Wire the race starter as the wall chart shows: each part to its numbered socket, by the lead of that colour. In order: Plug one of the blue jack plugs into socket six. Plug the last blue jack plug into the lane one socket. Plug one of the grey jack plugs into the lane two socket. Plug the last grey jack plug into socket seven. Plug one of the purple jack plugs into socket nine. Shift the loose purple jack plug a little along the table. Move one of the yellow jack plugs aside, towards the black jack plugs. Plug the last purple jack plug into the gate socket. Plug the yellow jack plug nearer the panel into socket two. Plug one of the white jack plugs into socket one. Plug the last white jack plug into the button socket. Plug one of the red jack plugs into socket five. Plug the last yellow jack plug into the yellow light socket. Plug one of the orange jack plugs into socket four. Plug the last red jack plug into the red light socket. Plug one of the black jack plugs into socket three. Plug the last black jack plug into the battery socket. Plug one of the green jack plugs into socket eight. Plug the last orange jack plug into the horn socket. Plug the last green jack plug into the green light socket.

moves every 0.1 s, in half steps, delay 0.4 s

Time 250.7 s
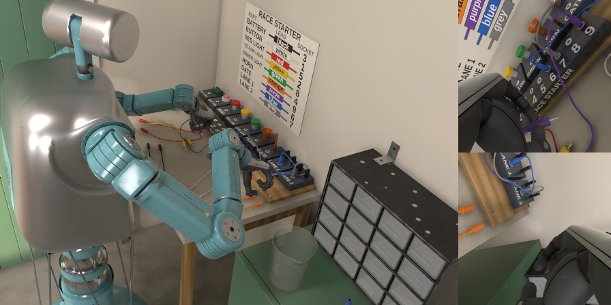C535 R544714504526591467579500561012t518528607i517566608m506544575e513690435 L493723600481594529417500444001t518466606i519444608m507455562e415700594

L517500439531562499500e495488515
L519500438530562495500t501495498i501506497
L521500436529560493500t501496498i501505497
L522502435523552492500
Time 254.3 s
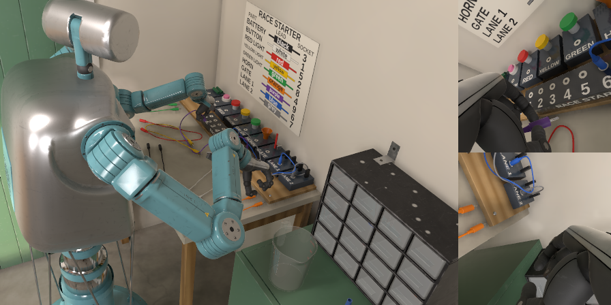C535 R544714504526591467579500561012t518528607i517566608m506544575e513690435 L493721619485599506460500408001t518466606i519444608m507455562e422698592

L469524544507438474500t500493496i501507495
L471528543510438475500t501492496i502508495
L471530543512438475500t501491496i502509495
L471536540515438476500i502509494
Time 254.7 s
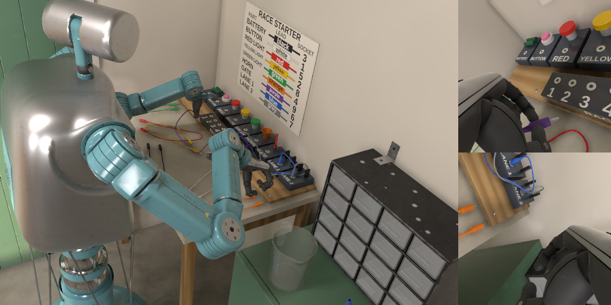C535 R544714504526591467579500561012t518528607i517566608m506544575e513690435 L487724629504600500506499400001t518466606i519444608m507455562e419701591

L472540537517438479500
L475546535520442482500e515502486
L479550530517450486500
L485550524512470492500
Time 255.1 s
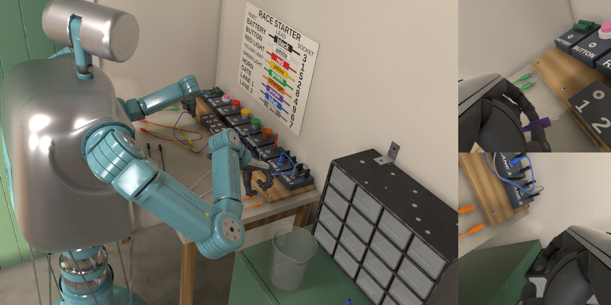C535 R544714504526591467579500561012t518528607i517566608m506544575e513690435 L481730639521597512551500414001t518466606i520444608m507455562e418705586

L489548517
L492538510t501492496i500508495
L495524503t501495498i500505497
L500510500t500498499i500502499
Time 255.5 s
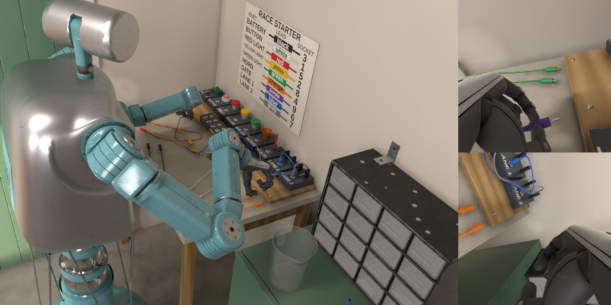C535 R544714504526591467579500561012t518528607i517566608m506544575e513690435 L476740648524591534582500443001t518466606i520444608m507455562e421706582

Lt500501500i501500500
L500502500t500502500i500499500
Lt500503501i500498500
L500500500t500503500i500497500
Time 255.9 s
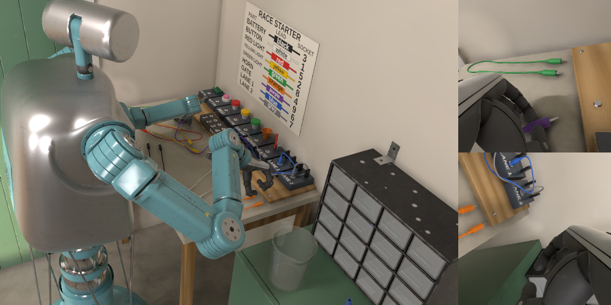C535 R544714504526591467579500561012t518528607i517566608m506544575e513690435 L474748651523590537585500447001t518466606i519444608m507455562e422706582

Lt500506502i500492500m500501502
Lt499507501i499492500m500501506
Lt499504500m500501508
Lt499502499m500501507
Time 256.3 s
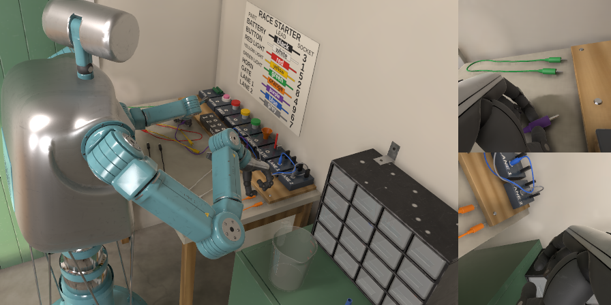C535 R544714504526591467579500561012t518528607i517566608m506544575e513690435 L474749650523590537584500446004t518468606i519443608m507455562e422706581

Lm499500505
Li499500499m499500503
Lm500500502
Lt500499500
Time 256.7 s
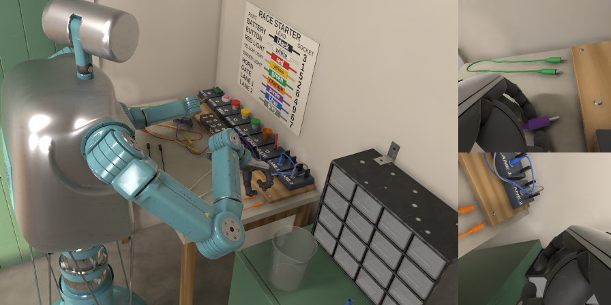C535 R544714504526591467579500561012t518528607i517566608m506544575e513690435 L474748650524590537584500446014t517474607i518434608m507456568e422706581

hold
hold
hold
Lt500499500
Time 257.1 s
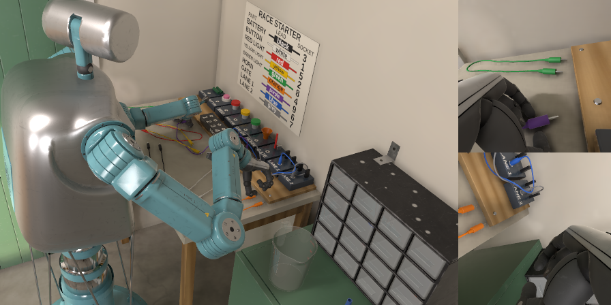C535 R544714504526591467579500561012t518528607i517566608m506544575e513690435 L474748650523590537584500446014t517474606i517434608m506457573e422706581

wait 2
L500486500
L500466500
L498436501
L500414500
L500408500
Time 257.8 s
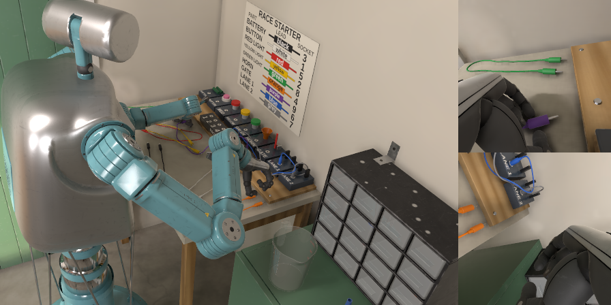C535 R544714504526591467579500561012t518528607i517566608m506544575e513690435 L474748650523590537584500446012t517472606i517434607m507457574e422706581

L500416500e508482523
L501436502
L501462502
L500482500
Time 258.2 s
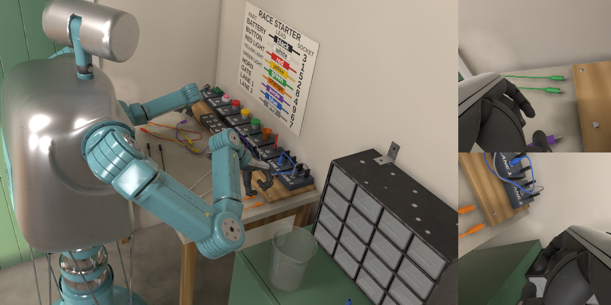C535 R544714504526591467579500561012t518528607i517566608m506544575e513690435 L474733650524590537584500446012t517472606i517434607m507457574e422705583

hold
L500500500
hold
hold
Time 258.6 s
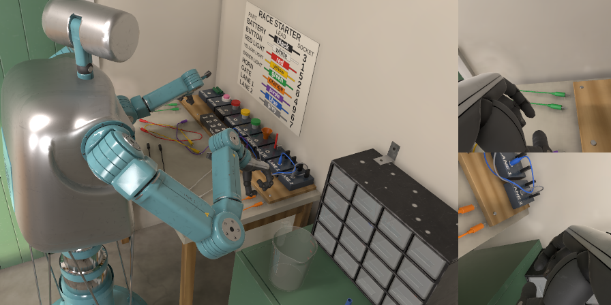C535 R544714504526591467579500561012t518528607i517566608m506544575e513690435 L474721651524590537584500446012t517472606i517434607m507457574e423702587

Lt501502504i499496506
Lt501513514i498484515
Lt500525517i498470516
Lt499533512i499468508
Lt500526504
Lt498514499i501491499
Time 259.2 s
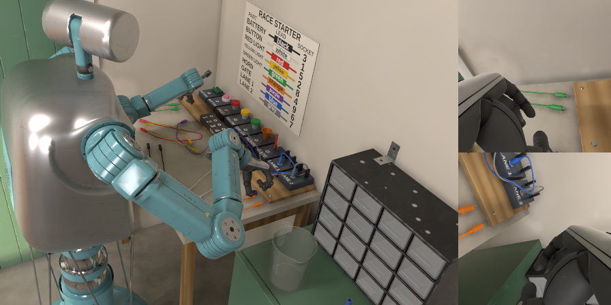C535 R544714504526591467579500561012t518528607i517566608m506544575e513690435 L474721651523590537584500446015t518474609i516431612m507457574e423702587

Lt498506498
hold
L501500497t499495501i500502501
L502500489498504501500t499488501i499507501
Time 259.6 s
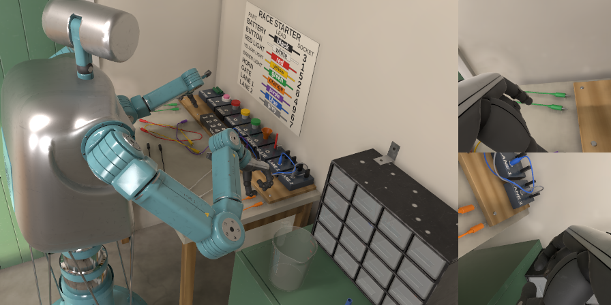C535 R544714504526591467579500561012t518528607i517566608m506544575e513690435 L474721651523590537584500446068t517509624i515396624m507457574e423702587

L507498478497514502500t500484501i500512501
L512498464493532504500t500487500i500512500
L516496451491548508500t500488500i500512500
L518498443490556511500t500487500i500512500
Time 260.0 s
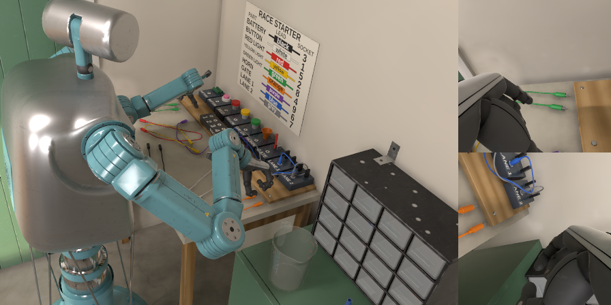C535 R544714504526591467579500561012t518528607i517566608m506544575e513690435 L474721650524590537584500446067t515509624i516397625m507457574e423702587

L520498439490560514500t500486500i500513500
L522500438490562514500t500489500i500512500e468506506
L522502438493560514500t500491500i500512500e470502510
L522504438494560516500t500492500i500511500
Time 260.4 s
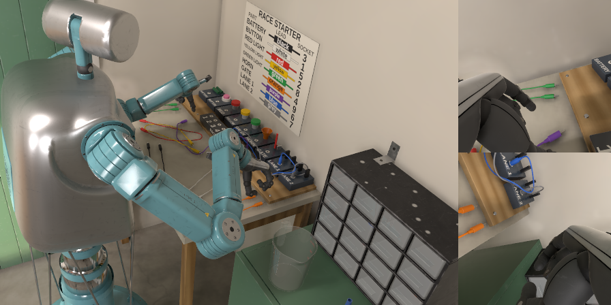C535 R544714504526591467579500561012t518528607i517566608m506544575e513690435 L477721641528593525567500425041t515491624i515413625m507457574e419705585

L523506437496562517500t500501500i500502500
L523510437498562516500t501494498i501508498m500500499
L523512437498560516500t500497500i500503500m500499501
L523516437501560516500
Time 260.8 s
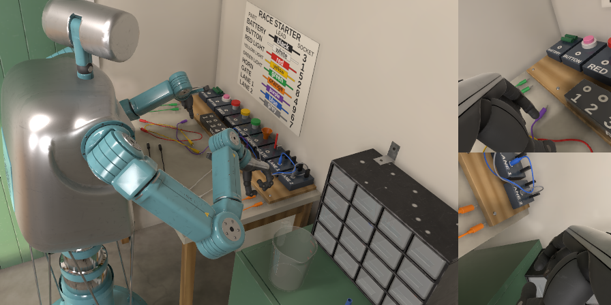C535 R544714504526591467579500561012t518528607i517566608m506544575e513690435 L482721627524597507527501404020t515477624i515429625m507457574e412706586

L522522435504560517500t500501500i500499500
L520534439504554514500t500493498i500508498m500500498e488498508
L518542450504544509500t500499500i499500500m499500500
L511540469503526505500t500498500i500501500
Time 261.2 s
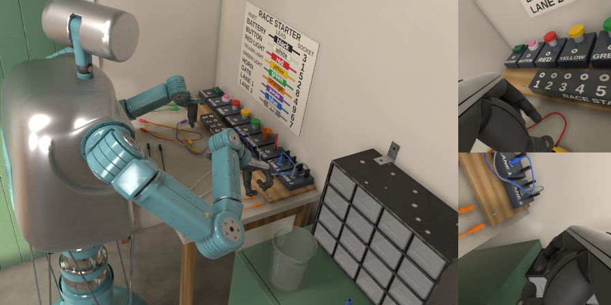C535 R544714504526591467579500561012t518528607i517566608m506544575e513690435 L486723612513599498481500402012t515473624i516435625m507457574e409707587

L505532485t500494499i501505499m500500498
L501518494t500501501i500498501m500500501
L501508497m500500501
Li499495501
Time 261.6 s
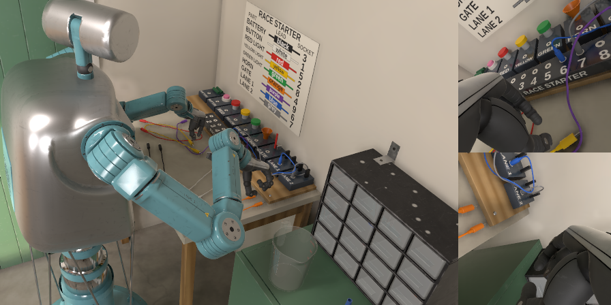C535 R544714504526591467579500561012t518528607i517566608m506544575e513690435 L490731600502600499447500416008t515470624i515437625m506456574e407707588

L500500500
Lt500501500
L500506500
L500516500499500503500
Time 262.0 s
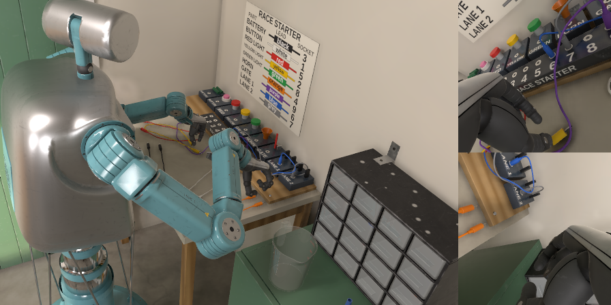C535 R544714504526591467579500561012t518528607i517566608m506544575e513690435 L490734599502600499445500416009t515470624i516436626m506456574e406708587

L502526499502500506500
L502530499503500505500
L500532500505500504500
L500532500
L500524500501500502500
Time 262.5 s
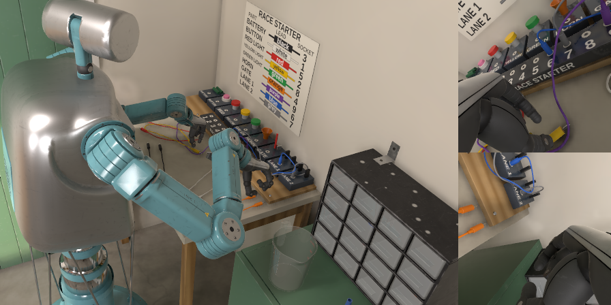C535 R544714504526591467579500561012t518528607i517566608m506544575e513690435 L490737599501600499445500416011t515472625i515435625m506456574e406708586

L500514500
hold
hold
L500506500t500497500i500503500
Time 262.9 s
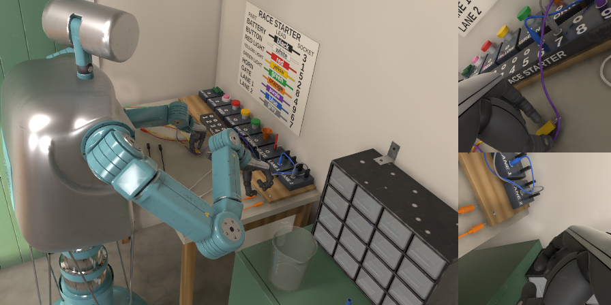C535 R544714504526591467579500561012t518528607i517566608m506544575e513690435 L490743599498600501445500416011t515472625i515435625m506456574e406709585

Lt500495500i500505500
hold
L498506501t501494500i501506500
Lt501493500i501505500
Lt501493499i501505500
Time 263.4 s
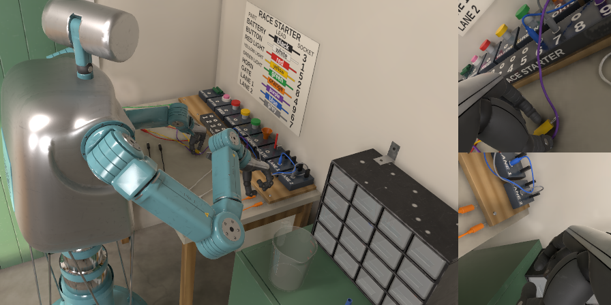C535 R544714504526591467579500561012t518528607i517566608m506544575e513690435 L491744599498600501445500416010t515471625i515436626m506456574e406709584

Lt501491499i501506500
Lt500491499
Lt501492498i500505498
Lt501486496i501510496m500500498
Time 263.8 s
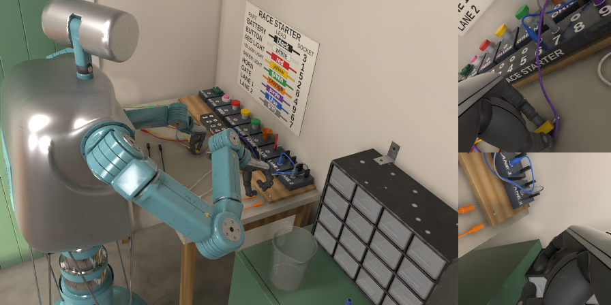C535 R544714504526591467579500561012t518528607i517566608m506544575e513690435 L490744599498600501445500416005t514469626i516443626m506456574e406709584

Lt502482495i502514495m500500497
Li502513496m500500497
Lm500500497
Lm500500497
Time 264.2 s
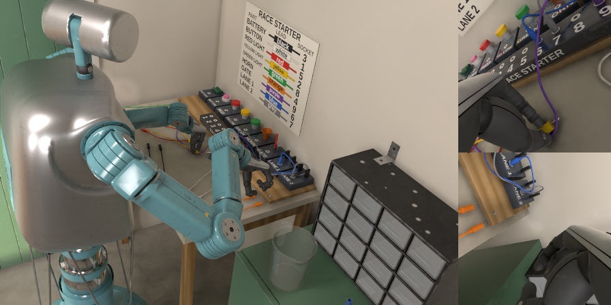C535 R544714504526591467579500561012t518528607i517566608m506544575e513690435 L491744599498600501445500416002t514468626i516445626m506456574e406709584

Lm500500497
hold
Lm500500497
L499506503
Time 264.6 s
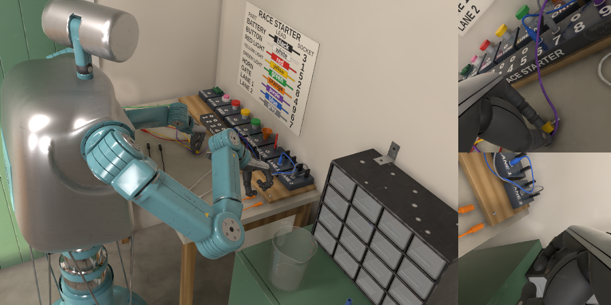C535 R544714504526591467579500561012t518528607i517566608m506544575e513690435 L491744599498600501445500416001t514467626i516446626m506456570e406709584

L499502503m500500497
L498494501
L496482501500502500500m500500497
L490472499500506500500
L477478494500516500500
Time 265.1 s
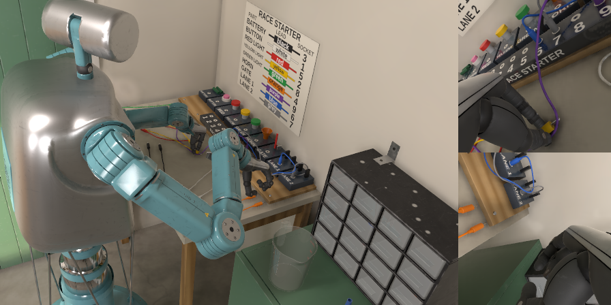C535 R544714504526591467579500561012t518528607i517566608m506544575e513690435 L491744599498600501445500416001t514466626i516446626m506456566e406709584

L464490485500526500500
L457496482500530500500
L456500483499530498500e436482527
L457502485499530498500
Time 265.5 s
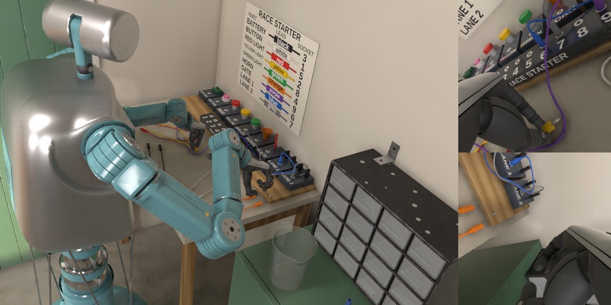C535 R544714504526591467579500561012t518528607i517566608m506544575e513690435 L489740599498600501442500418000t514465626i516445626m506456563e405708585

L460506486498528501500
L469514489498520501500
L481522493500512500500
L491522497500506500500
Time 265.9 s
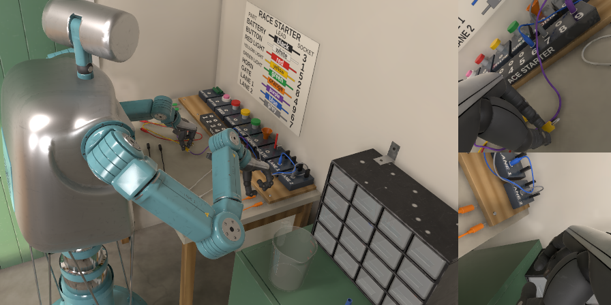C535 R544714504526591467579500561012t518528607i517566608m506544575e513690435 L480739595499600502426500433000t514465626i516445626m506456563e393706590

L497518499t502488497i502510497m500499500
L500510500t501496499i501504499m500499500
Lt500501500i500500499m500501500
Lt500501500i499499500m500501500
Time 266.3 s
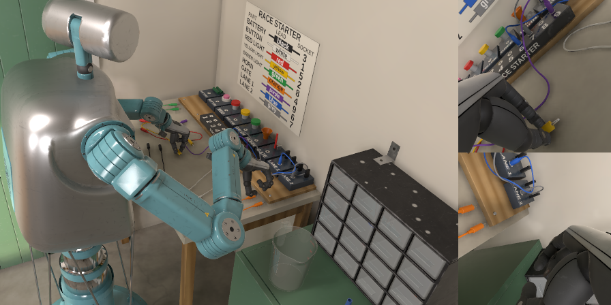C535 R544714504526591467579500561012t518528607i517566608m506544575e513690435 L474742593499600502417500444000t514465626i516445626m506456563e383703593

Lt500502500i499498500
Lt501502500i500498500
Lt500505499i499494499m500500502
Lt501509499i499488499
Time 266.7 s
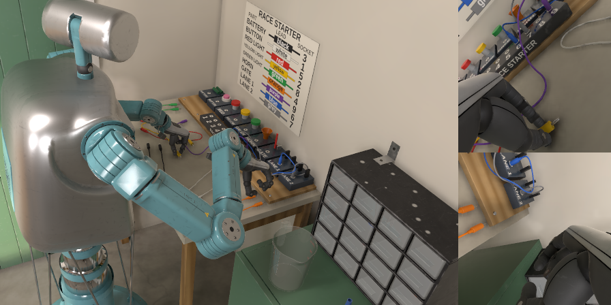C535 R544714504526591467579500561012t518528607i517566608m506544575e513690435 L474744593499600501417500444002t514467626i516444626m506456563e382703593

Lt501509498i499492499m500501507
Li500497500m500500505
L500498500t501500500m500500503
L500490500t500496501m500500502
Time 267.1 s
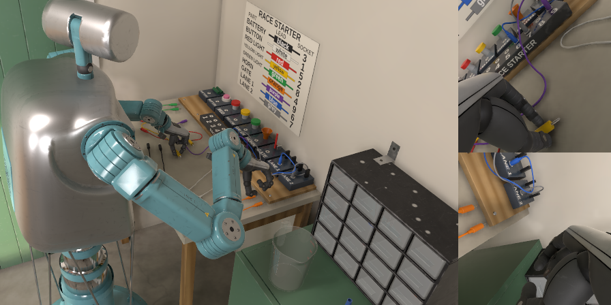C535 R544714504526591467579500561012t518528607i517566608m506544575e513690435 L474744593499600501417500444006t514469625i515440626m506456564e382703593

L500478500m500500502
L500464500t500497500m500500502
L500456500m500500502
L503452501m500500502
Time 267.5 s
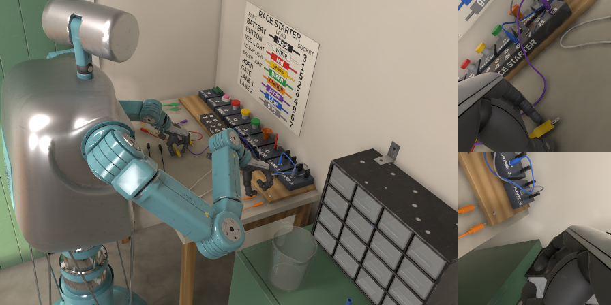C535 R544714504526591467579500561012t518528607i517566608m506544575e513690435 L474744593499600501417500444016t515476624i515434626m506457569e382703593

L503454501m500500502
L500466500m500500502
L500478500m500499502
L500490500
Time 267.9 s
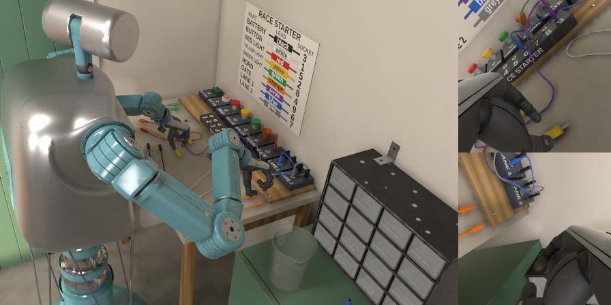C535 R544714504526591467579500561012t518528607i517566608m506544575e513690435 L474736593499600501417500444011t515472624i515434626m506457572e383702594

hold
hold
hold
Lt499504501i499494501
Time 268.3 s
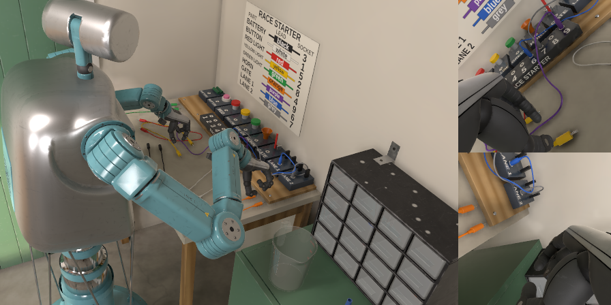C535 R544714504526591467579500561012t518528607i517566608m506544575e513690435 L474729593499600501417500444011t515472624i515434626m506457574e385701596

Lt500516502i499481502
Lt500528501i500472500
Lt501531499i501472498
Lt500525497i501478496
hold
Lt500506498
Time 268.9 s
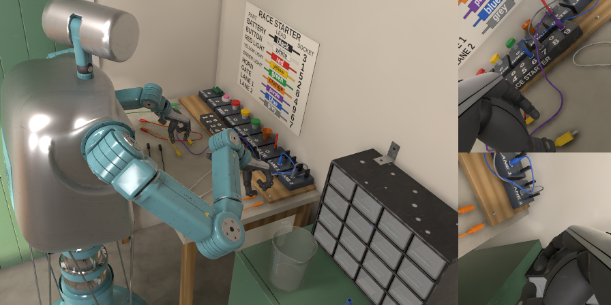C535 R544714504526591467579500561012t518528607i517566608m506544575e513690435 L474729593499600501417500444028t515482626i514421628m506456575e386701596

hold
hold
Lt500501500
hold
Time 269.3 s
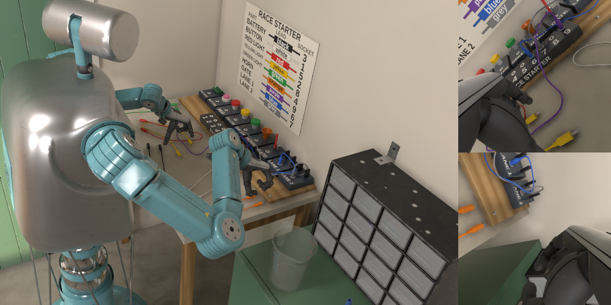C535 R544714504526591467579500561012t518528607i517566608m506544575e513690435 L474729593499600501417500444070t515511624i515396624m506456575e386701596

hold
hold
L499482503t500495501i500506501
L498462508499496498500t500490501i500511501
L494444523495480496500t500489501i500512500
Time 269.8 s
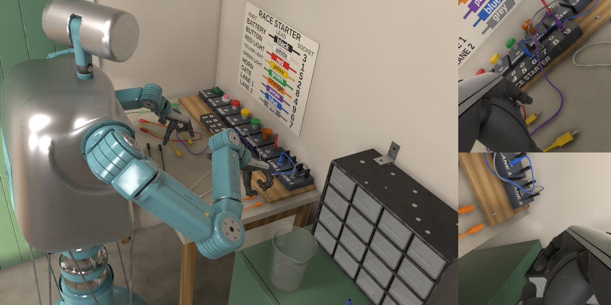C535 R544714504526591467579500561012t518528607i517566608m506544575e513690435 L474729593499600501417500444072t515513623i515396624m506456575e386701596

L488438541490460492500t500489499i500508498
L488452551487446487500t500489494i500508490e509500503
L486472555485438484500t500488487i501512483
L483488559488436482500t501489484i501510485
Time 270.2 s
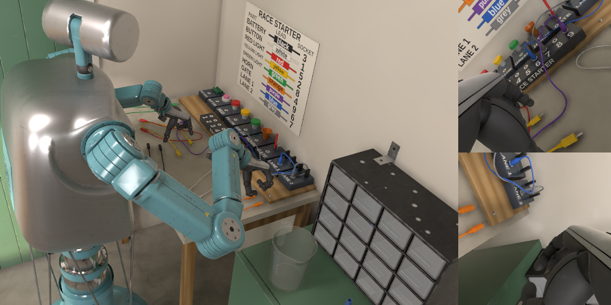C535 R544714504526591467579500561012t518528607i517566608m506544575e513690435 L474725594500600501418500443063t515507624i515403626m506456575e387700597

L483498559491436482500t501490488i501509492
L485504558494434480500t501488494i501510498
L486510555496434479500t500490498i500506499
L486518555500434478500t500493499i500505499
